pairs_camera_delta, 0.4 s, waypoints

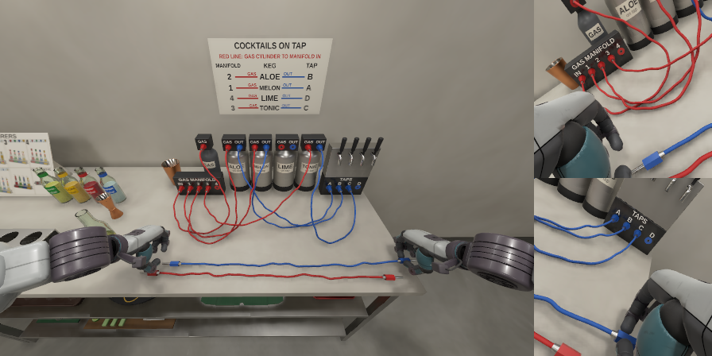R 448 271 584, 0 80 60, 1 -60 80, 1, tips 24 42 133, 27 71 136, 9 55 79. L -345 256 577, 0 80 60, 0 60 -80, 12, tips 24 -35 134, 26 -81 136, 9 -54 93. Base. Head 0 38. Camera 607, 0 -79 -61

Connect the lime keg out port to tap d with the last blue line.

R: position x=+0 y=+0 z=+0 grip=-1 thumb thumb_x=+3 thumb_y=+19 thumb_z=-10 index index_x=+4 index_y=-18 index_z=-11 middle middle_x=+0 middle_y=+0 middle_z=+0 | L: position x=+23 y=+12 z=+9 rotation rx=+0.6 ry=-0.1 rz=-0.1 grip=+3 thumb thumb_x=+0 thumb_y=+2 thumb_z=+0 index index_x=+0 index_y=-2 index_z=+0 middle middle_x=+0 middle_y=+0 middle_z=+0 | base forward=+0 left=+0 turn_left=+0.0
